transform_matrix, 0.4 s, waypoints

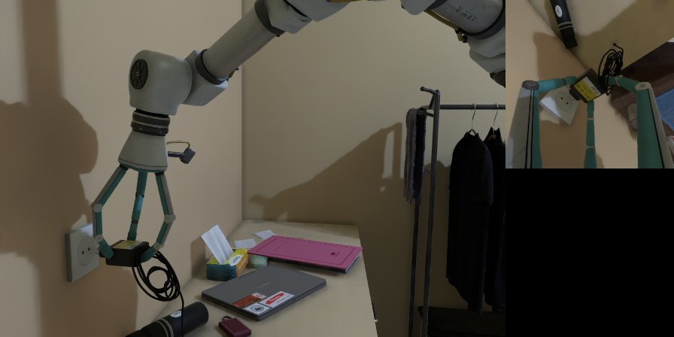R 603 -576 280, 14 -16 -98, 46 88 -7, 55, tips 0 -36 199, 27 17 199, -28 19 199. Base. Camera 862 120 509, -59 -79 -13, -80 60 0
matrix: -0.876 0.462 0.142 0.603 0.441 0.884 -0.156 -0.576 -0.198 -0.074 -0.977 0.280; gripper: 0.055; thumb: 0.000 -0.036 0.199; index: 0.027 0.017 0.199; middle: -0.028 0.019 0.199
base: 0.000 0.000 0.000

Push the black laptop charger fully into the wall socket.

matrix: -0.876 0.461 0.143 0.612 0.440 0.884 -0.156 -0.587 -0.198 -0.074 -0.977 0.280; gripper: 0.040; thumb: 0.000 -0.017 0.195; index: 0.006 0.003 0.193; middle: -0.006 0.003 0.192
